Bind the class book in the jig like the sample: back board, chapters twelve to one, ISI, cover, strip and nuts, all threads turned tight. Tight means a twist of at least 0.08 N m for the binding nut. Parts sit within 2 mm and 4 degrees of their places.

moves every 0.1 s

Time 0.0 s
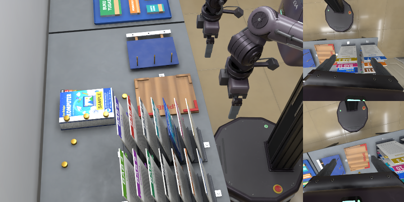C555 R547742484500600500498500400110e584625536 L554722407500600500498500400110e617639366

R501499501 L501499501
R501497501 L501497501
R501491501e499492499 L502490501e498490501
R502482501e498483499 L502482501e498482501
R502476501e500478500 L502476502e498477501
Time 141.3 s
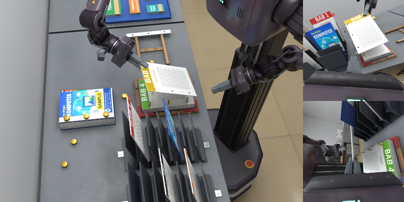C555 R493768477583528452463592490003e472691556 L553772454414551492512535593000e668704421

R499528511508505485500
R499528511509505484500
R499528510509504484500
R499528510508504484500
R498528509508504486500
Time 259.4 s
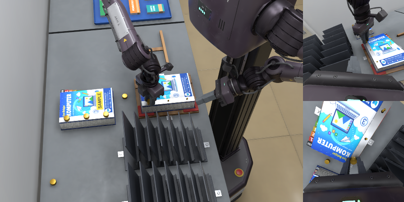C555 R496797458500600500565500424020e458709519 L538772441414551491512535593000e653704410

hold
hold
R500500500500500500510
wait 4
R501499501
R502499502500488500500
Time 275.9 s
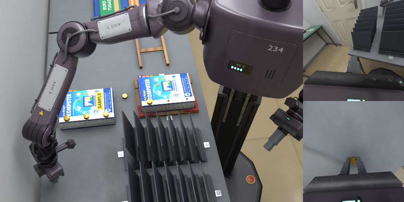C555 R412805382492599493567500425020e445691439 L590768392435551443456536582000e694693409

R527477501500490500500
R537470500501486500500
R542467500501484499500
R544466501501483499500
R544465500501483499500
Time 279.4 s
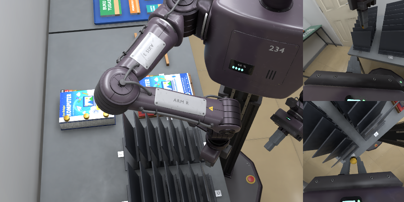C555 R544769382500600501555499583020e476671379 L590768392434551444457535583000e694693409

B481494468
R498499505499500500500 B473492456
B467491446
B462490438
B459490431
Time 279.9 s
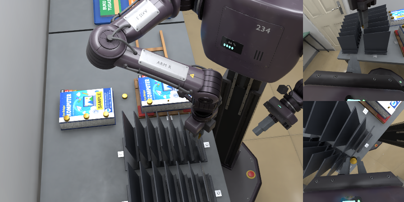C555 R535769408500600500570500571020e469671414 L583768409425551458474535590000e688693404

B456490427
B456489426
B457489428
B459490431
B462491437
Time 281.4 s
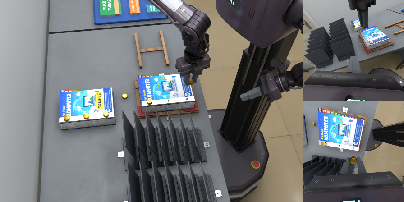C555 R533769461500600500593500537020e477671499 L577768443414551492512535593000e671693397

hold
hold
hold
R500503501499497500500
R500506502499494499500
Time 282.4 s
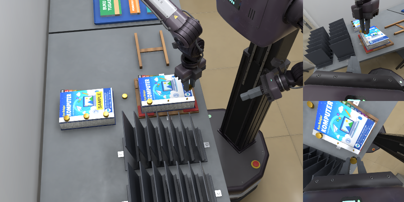C555 R533779462505600495577500564020e475676503 L577768443414551492512535593000e671693397

R499518502497484498500
R500515502498489498500
R500512502499494499500
R500506502499497500500
hold
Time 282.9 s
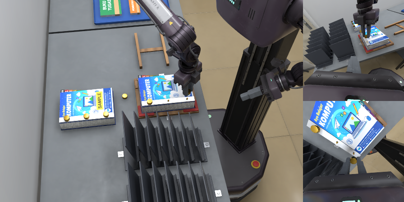C555 R532786463508599493566500575020e475680506 L578768443414551492512535593000e671693397

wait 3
R500500501
Re500497498
R500500502
hold
hold
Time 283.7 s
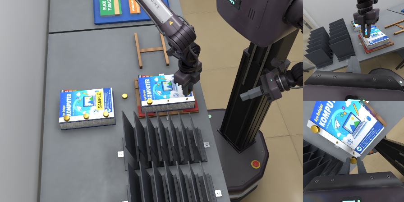C555 R532786463508599493566500575020e475679506 L578768443414551492512535593000e671693397

hold
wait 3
R502507501
R502515502
R501518502
R501517501
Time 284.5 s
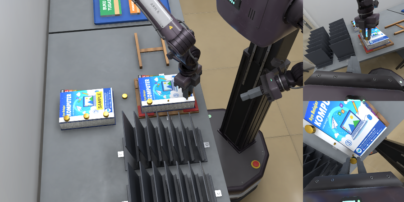C555 R533791463508599493566500575020e476683505 L578768443414551492512535593000e671693397

R500512501
R500507501
R500505501
R501504502
hold
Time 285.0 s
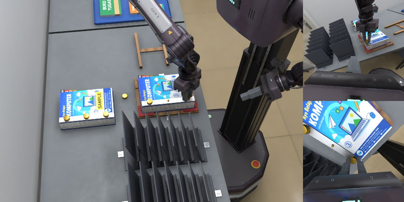C555 R533796463508599493566500575020e476686505 L578768443414551492512535593000e671693397

hold
R501502501500508500500
R501502501500517500500e499505504
R500502501500520500500
R500502501500520500500
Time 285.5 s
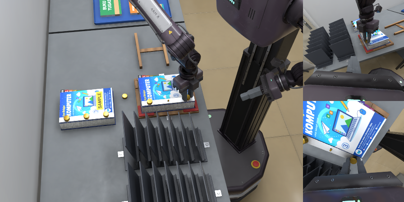C555 R533796463506599491582500557020e476687506 L578768443414551492512535593000e671693397

R500502501500520500500
R500502501500519499500
R500502501500519500500
R500502501500519500500e501506502
R500502501500512500500
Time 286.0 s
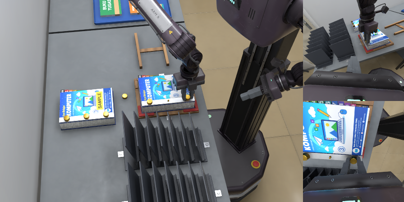C555 R533796463503599490596500526020e477691509 L578768443414551492512535593000e671693397

hold
hold
R500502501500501500510
hold
R500502501500500500500
R501501501
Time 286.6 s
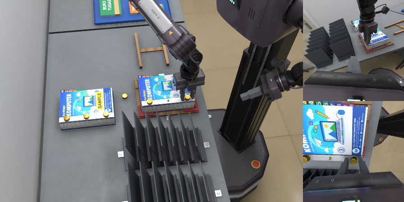C555 R533796463503599490597500525030e477692509 L577768443414551492512535593000e671693397

hold
R501499502502500501500
R500499502505500501500
R500499501507500501500
R500499501506500502500
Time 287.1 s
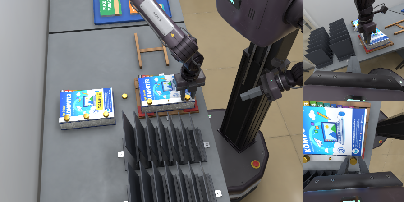C555 R533796463501600496597499525030e478692505 L578768443414551492512535593000e671693397

R501499502504500501500
hold
hold
hold
R500500501
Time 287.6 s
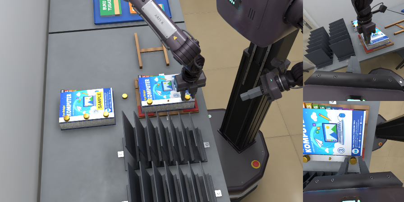C555 R533796463501600500597499525030e479692502 L578768443414551492512535593000e671693397

hold
hold
R500500501
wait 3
R500500501500496500500
R500500501500478500500
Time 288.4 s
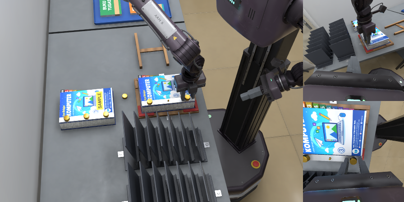C555 R533796463501600500596499527030e479692502 L578768443414551492512535593000e671693397

R500499501500460500500e501487488
R501499501499451500500
R501500501499449500500e502483485
R500500502500449500500
R500499501500449500500e503488489
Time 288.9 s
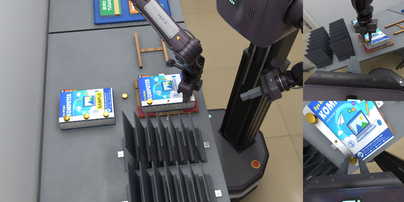C555 R533796463500600500549500587030e480684495 L578768443414551492512535593000e671693397

R500499501500450500500e501494495
R500500501500450500500e500501500
R500500501499449500500
R500499501499449500500e500499500
R500499501500449500500e500500500
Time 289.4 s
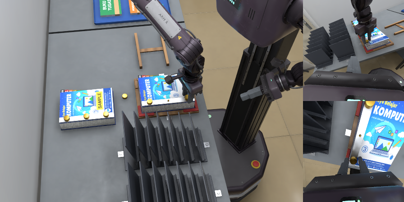C555 R533796463500600500447500585030e481682493 L578768443414551492512535593000e671693397

R500500502500449500500e500500500
R500500501499449500500e500499500
R500500502500450500500e501500499
R500500502500449500500e500500500
R500499501500449500500e500499499
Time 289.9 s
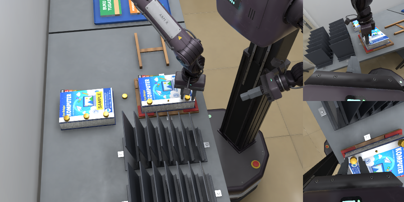C555 R533796463500600500400500505030e481682493 L578768443414551492512535593000e671693397

R500499501500449500500e500500500
R500500501500449500500e500502501
R500500501499449500500e500499500
R501500501499449500500e499500501
R501499501500449500500e500500500
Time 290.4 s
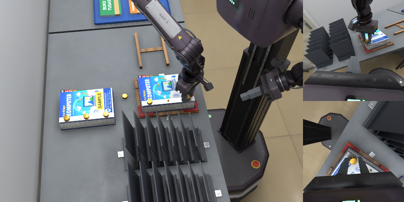C555 R533796463500600500440500420030e481682493 L578768443414551492512535593000e671693397

R500500502500450500500e500499500
R500500501500450500500
R500499501500449500500
R500499501500449500500
R501500501500453500500
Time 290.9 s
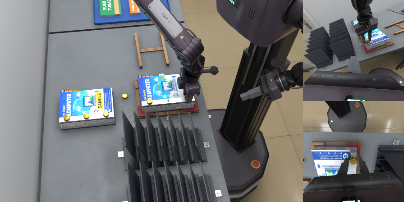C555 R533796463500600500532500405030e483677488 L578768443414551492512535593000e671693397

R501500501500471500500
R500499501500490500500
hold
hold
hold
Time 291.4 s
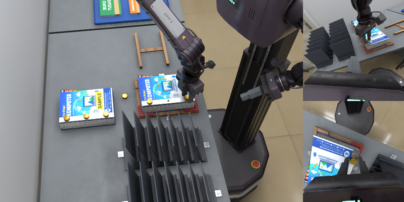C555 R533796463500600500555500417030e484674485 L577768443414551492512535593000e671693397

hold
R501500501500500500470
hold
R500499502
hold
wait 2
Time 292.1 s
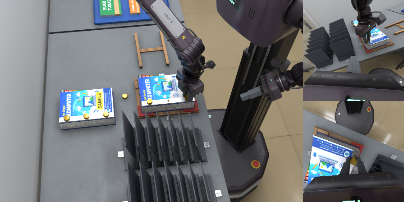C555 R533796463500600500555500417021e484674485 L578768443414551492512535593000e671693397

R500499501500512500500
R500499501500533500500
R500499501499547500500
R500499502499551500500
R500499502500551500500
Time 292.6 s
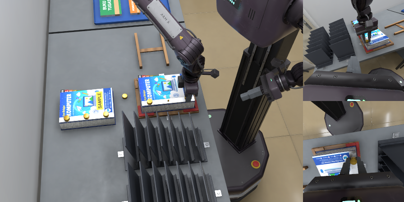C555 R533796463500600500496500400021e481681491 L578768443414551492512535593000e671693397

R500499502500551500500
R500499502500552500500
R500499502500552500500
R500499502500551500500
R500499502500551500500
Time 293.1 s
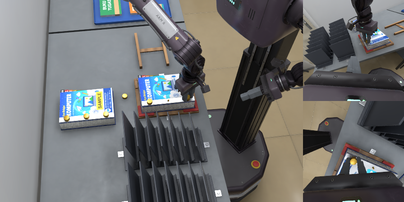C555 R533796463500600500415500447021e479690500 L578768443414551492512535593000e671693397

R500500502500551500500
R500499502500551500500
R500499502500552500500
R501500502500552500500
R501500502500551500500
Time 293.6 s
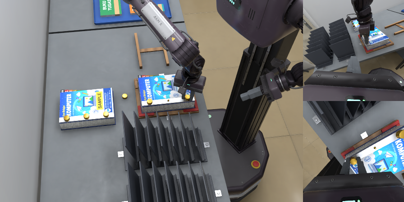C555 R533796463500600500409500542021e480699507 L578768443414551492512535593000e671693397

R501499502500551500500
R501499502500552500500
R501500502500551500500
R501500502500551500500e502505504
R501499502500551500500e500499499
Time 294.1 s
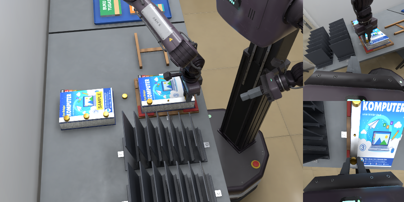C555 R533796463500600500484500599021e482705512 L578768443414551492512535593000e671693397

R501499501500551500500e499499498
R501500501500552500500e499499499
R501500501500552500500e501502502
R501499501500552500500e500500500
R501499501500552500500e500501501
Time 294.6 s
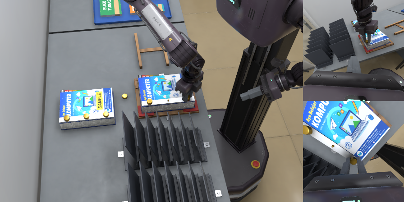C555 R533796463500600500574500568021e482705512 L577768443414551492512535593000e671693397

R501500501500551500500e499499500
R501500501499539500500e499498499
R501499501500519500500
hold
hold
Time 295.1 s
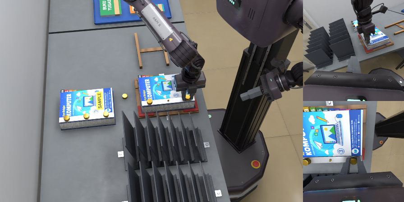C555 R533796463500600500598500518021e482705512 L577768443414551492512535593000e671693397

R501499501499500500510
hold
hold
hold
R500500501500496500500
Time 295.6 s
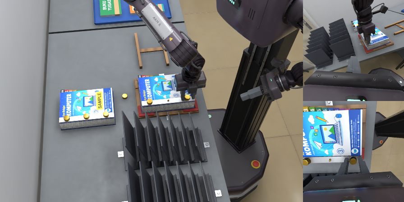C555 R533796463500600500598500518031e482705512 L578768443414551492512535593000e671693397

R499500501500478500500
R500500501500460500500
R500500501500451500500e496486489
R500499501500450500500
R500499501500450500500
